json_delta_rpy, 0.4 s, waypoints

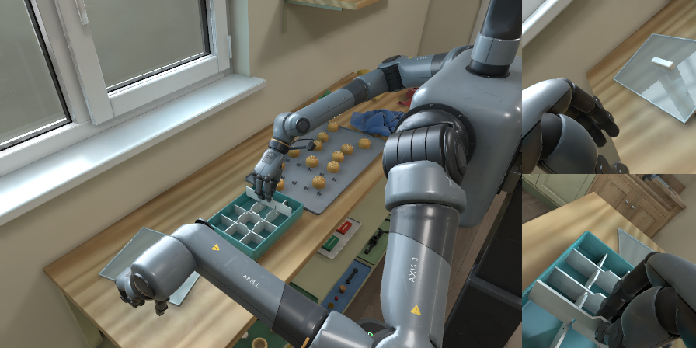R 497 57 80, -2 10 -99, -3 99 10, 0, tips 17 39 123, 24 53 125, 6 54 124, -14 42 57. L 399 540 168, 0 0 -100, -100 0 0, 29, tips 17 -24 123, 26 -70 125, 6 -70 124, -13 -40 67. Base. Camera -57 740 801, 52 -62 -59, -77 -64 -1

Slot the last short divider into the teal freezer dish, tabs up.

{"right": {"position": {"x": -0.3, "y": -0.5, "z": -21.5}, "thumb": {"thumb_x": 2.2, "thumb_y": 18.1, "thumb_z": -7.4}, "index": {"index_x": -1.0, "index_y": -11.0, "index_z": -4.3}, "middle": {"middle_x": 0.0, "middle_y": -7.7, "middle_z": -3.8}, "ring": {"ring_x": 0.2, "ring_y": -0.4, "ring_z": 0.2}}, "left": {"position": {"x": 0.0, "y": 0.2, "z": -0.1}, "grip": 0.31, "thumb": {"thumb_x": 0.0, "thumb_y": 0.2, "thumb_z": 0.0}, "index": {"index_x": -0.1, "index_y": 0.1, "index_z": -0.7}, "middle": {"middle_x": 0.0, "middle_y": 0.2, "middle_z": 0.0}, "ring": {"ring_x": 0.0, "ring_y": 0.0, "ring_z": 0.2}}}
